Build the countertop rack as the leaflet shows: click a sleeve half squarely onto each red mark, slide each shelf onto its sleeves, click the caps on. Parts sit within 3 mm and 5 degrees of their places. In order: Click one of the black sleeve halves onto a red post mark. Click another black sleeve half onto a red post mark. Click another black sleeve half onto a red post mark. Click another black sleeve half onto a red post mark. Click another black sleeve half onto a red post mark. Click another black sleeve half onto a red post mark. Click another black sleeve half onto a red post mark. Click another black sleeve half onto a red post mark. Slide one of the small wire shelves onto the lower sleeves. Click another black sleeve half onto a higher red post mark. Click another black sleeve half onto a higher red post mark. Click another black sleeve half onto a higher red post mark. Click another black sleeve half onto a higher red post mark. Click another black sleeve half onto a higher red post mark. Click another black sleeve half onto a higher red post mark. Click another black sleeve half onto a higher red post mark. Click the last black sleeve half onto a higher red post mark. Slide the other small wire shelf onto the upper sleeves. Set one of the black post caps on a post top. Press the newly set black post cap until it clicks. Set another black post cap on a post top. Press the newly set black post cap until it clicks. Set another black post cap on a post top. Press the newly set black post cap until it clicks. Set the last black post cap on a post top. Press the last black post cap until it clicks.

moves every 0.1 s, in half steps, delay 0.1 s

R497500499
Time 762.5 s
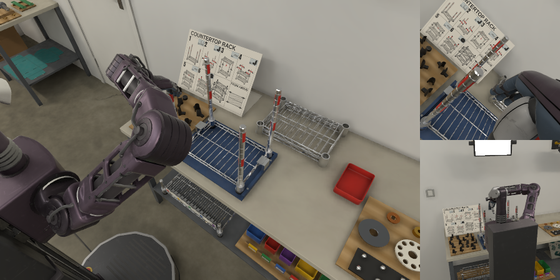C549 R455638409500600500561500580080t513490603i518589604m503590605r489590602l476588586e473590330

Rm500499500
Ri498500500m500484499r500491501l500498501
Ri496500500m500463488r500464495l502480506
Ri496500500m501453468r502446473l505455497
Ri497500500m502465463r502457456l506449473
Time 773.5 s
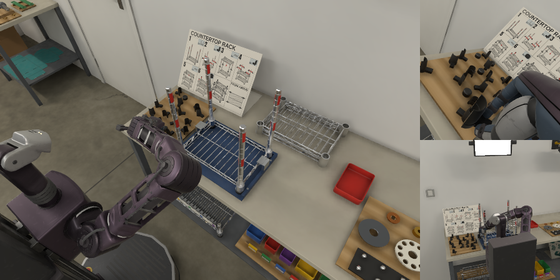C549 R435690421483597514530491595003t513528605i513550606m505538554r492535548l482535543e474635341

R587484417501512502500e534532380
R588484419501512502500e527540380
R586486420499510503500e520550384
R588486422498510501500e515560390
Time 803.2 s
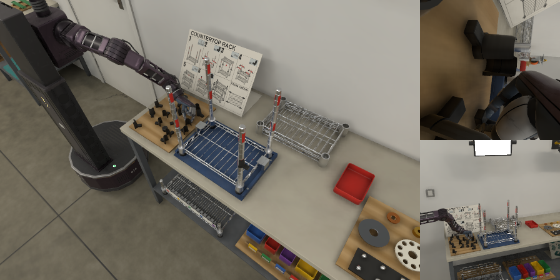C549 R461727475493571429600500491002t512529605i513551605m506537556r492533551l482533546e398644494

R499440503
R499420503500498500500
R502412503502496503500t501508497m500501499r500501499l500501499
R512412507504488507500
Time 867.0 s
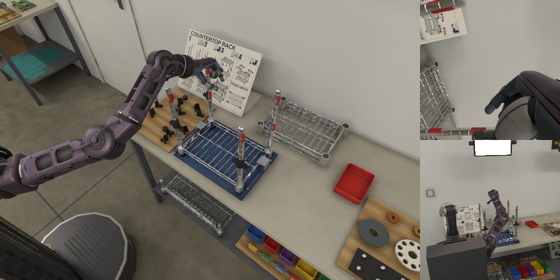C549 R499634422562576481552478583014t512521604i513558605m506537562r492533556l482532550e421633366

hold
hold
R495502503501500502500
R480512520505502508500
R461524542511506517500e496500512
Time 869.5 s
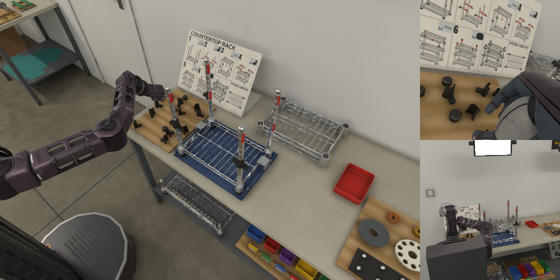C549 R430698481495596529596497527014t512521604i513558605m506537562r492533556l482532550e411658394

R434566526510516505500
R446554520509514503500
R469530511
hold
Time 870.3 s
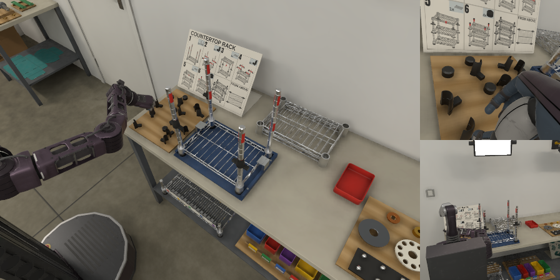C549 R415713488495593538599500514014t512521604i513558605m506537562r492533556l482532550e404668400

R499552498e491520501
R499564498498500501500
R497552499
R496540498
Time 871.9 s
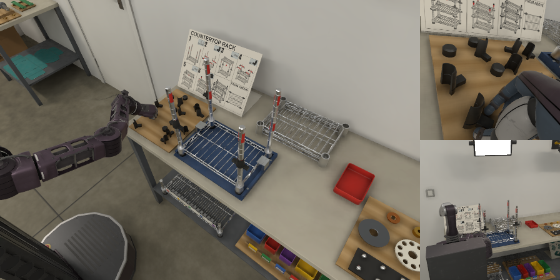C549 R416727487495593537599500514009t513524604i513556606m506537562r492533556l482532550e401674401

Rt500503500i501494500
Rt500504500i501495500
Rt500502499i500497499l500501500
Rt500507498i501493497m500500498r500500498l500501499
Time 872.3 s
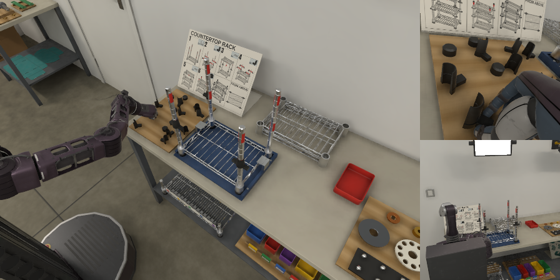C549 R415727487494593537599500514004t513527605i513551606m506537562r492533556l482532550e401674401

Rm500500497l501500498
Rt500508498i501492498r500500497l501500498
Rt501507498i501494498m500500497l501500498
Rt501508498i501493498r500500498l500500498
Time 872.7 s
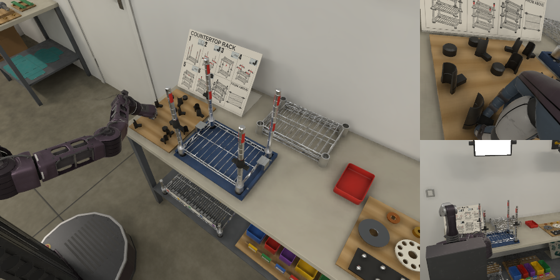C549 R415728487494593537599501514003t513527604i513550605m506537559r492533554l482533548e401674401

Rm500500497r500500498l500500498
Rr500500498
R498494501m500500497r500500498l500501498
R498468501
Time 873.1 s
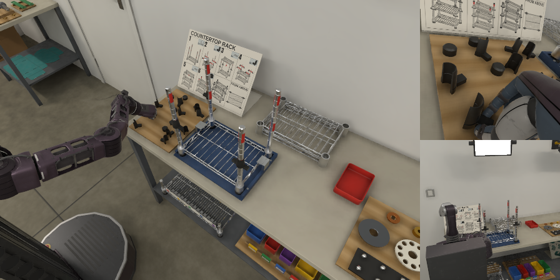C549 R415728487494593537599501514003t513527604i513550605m506537556r492533551l482533546e401674401

R499440498t501507498i501494498r500501498
R500426493t500504499i500496499r500501499
R504430483503500501500m500500501r500502500e529462482
R510446460505500504500i501496499m500500502l500500501e545456459
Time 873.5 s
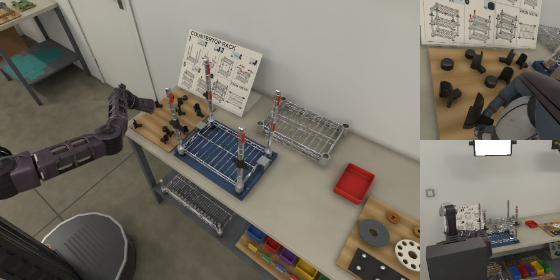C549 R416717487494593537599500514003t513527604i513550605m506537554r492534549l482534544e404670400

R521462434506500506500r500501501e559452436
R530476407507502507500e566458407
R535480392510502508500e563472388
R536482386510502508500t501506499i501494498
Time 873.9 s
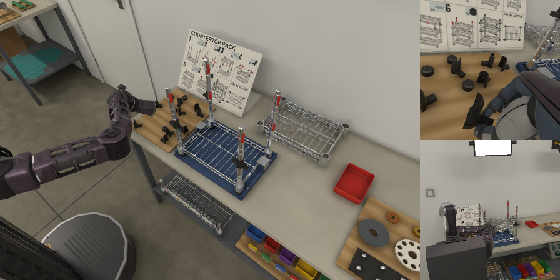C549 R420709473491590542599503513004t513527604i514551606m506537556r492535550l482534545e414662388

R536480386508500509500i501493498
R536480386507500507500t501507498i501492498m500500499r500500499
R538480385507500507500t501509497i501491497m500500498l500501499
R538480385509502506500r500500498
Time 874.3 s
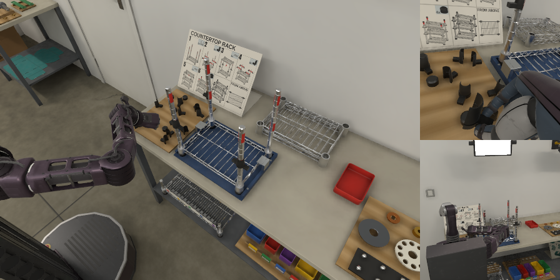C549 R428705450487587547599508513003t513528604i514550606m506537556r492535550l482534545e423659363

R535480385506502506500l500501498
R534480387505502504500m500501499
R535478389505500504500
R537478388506500501500t501507498i501493498
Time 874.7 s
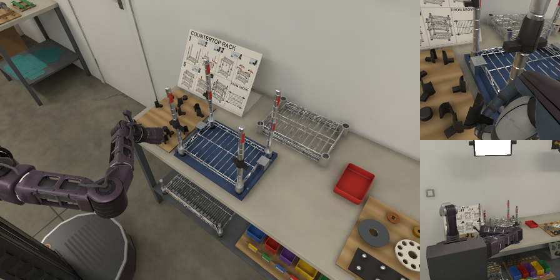C549 R435702428485584552599511512003t513528604i513550605m506538554r492535548l482535543e423657338

R537476388506502501500t501505499i500496499m500499501l501499501
R537478388m500499502r500500501l501499502
R538476390r500500502
R537476392501500497500m499500502
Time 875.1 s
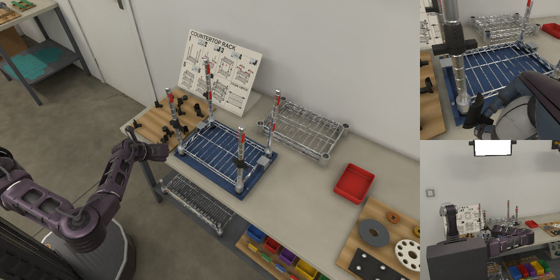C549 R444696402484582555599511511003t513528604i513550606m506537555r492535549l482534545e413651310

R539476391
R538476390500502496500e440482429
R537474392500502496500e441488438
R539474391498502494500
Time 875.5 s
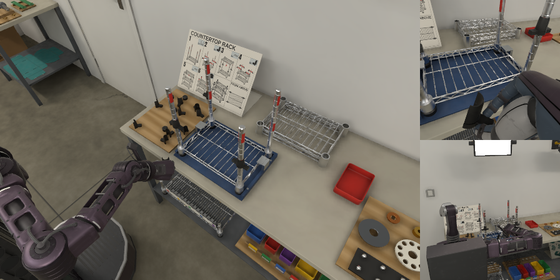C549 R451692383487583555599509511003t513528604i513550606m505537557r492535550l482534545e404648298

R539474391498502494500
R539474394497502492500
R537476395497502492500
R530480414496500493500
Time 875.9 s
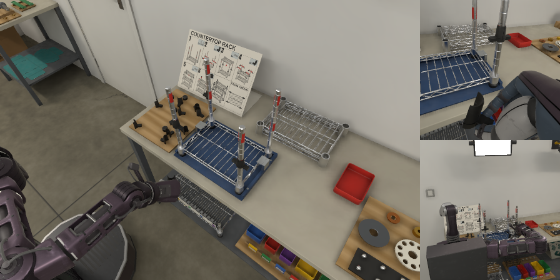C549 R461687359492584554600504509003t513528604i513550606m505537557r492535550l482534545e391645287

R525482432497500495500e479508485
R514490462
R506496487
hold
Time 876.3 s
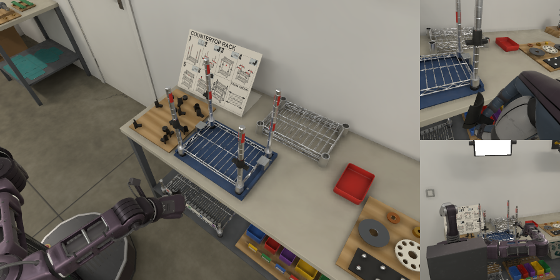C549 R464684349494584553600502509003t513528604i513550606m505537557r492535550l482534545e388645285

hold
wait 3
R499500506
R502502506
hold
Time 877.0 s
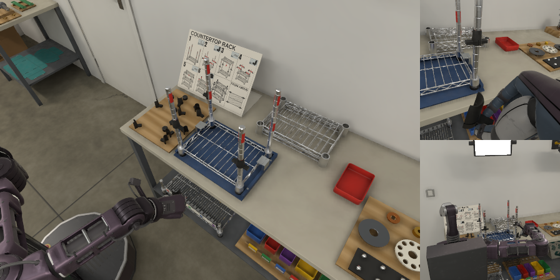C549 R464684349494584553600502509003t513528604i513550606m505537557r492535550l482534545e388645285

R499500503
hold
hold
B500499502
B497495509
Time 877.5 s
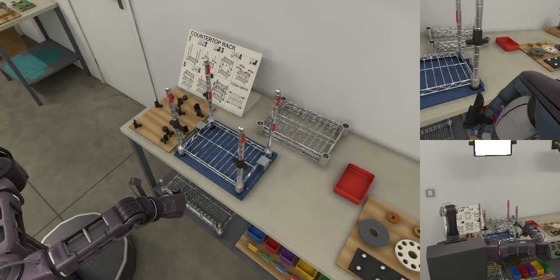C549 R464685350494584553600502509003t513528604i513550606m505537557r492535550l482534545e389645285

B494488520
B491480532
B489472543
B486466552
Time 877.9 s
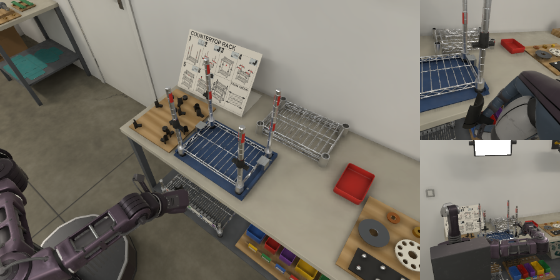C549 R468684355490584553599502516003t513528604i513550606m505537557r492535550l482534545e399646286

B484461561
B482457569
B481454574
B481451578
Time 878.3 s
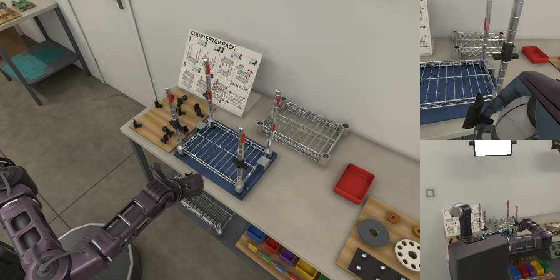C549 R475685367482584550595502531003t513528604i513550606m505537557r492535550l482534545e416646288

B481449580
B480448581
B480449581
B481451577
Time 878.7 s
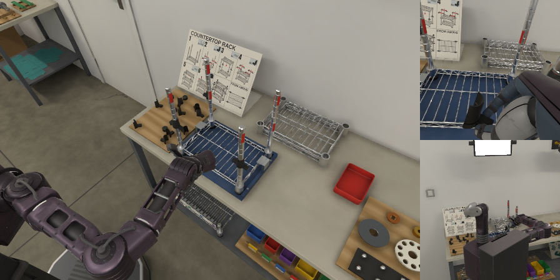C549 R482684388471584545585502553003t513528604i513550606m505537557r492535550l482534545e443646297

Rt500504499i501494498r500500501l500500501 B482453574
B483457568
B485463559
B487469550
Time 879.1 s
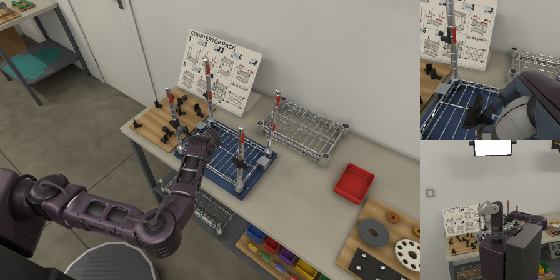C549 R484685410461584536570502571004t513527605i513550605m505537557r492535551l482534546e469645314

B489475541
B491481531
B494488519
B498495508
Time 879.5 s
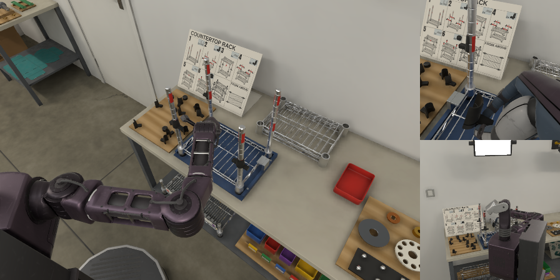C549 R482685421457584532562502579004t513527605i513550605m505537557r492535551l482534546e478645321

hold
hold
hold
hold
